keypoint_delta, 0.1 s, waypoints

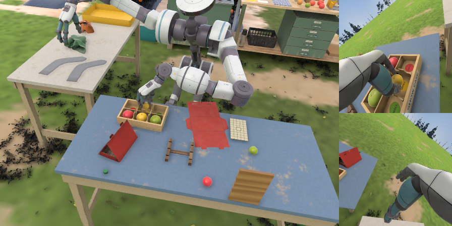R -521 655 1396, 0 100 0, -38 0 -92, 119, tips 21 -14 152, 30 130 154, 6 130 155. L -86 994 1224, -4 100 -2, 84 4 54, 19, tips 21 -30 153, 23 -85 154, 9 -55 79. Base. Camera 1074, 4 65 75, 100 -6 0

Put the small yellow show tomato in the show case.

R500500500500500500500500500 L498528500492499492516501508t501491498i501508498m500500500 B500500500
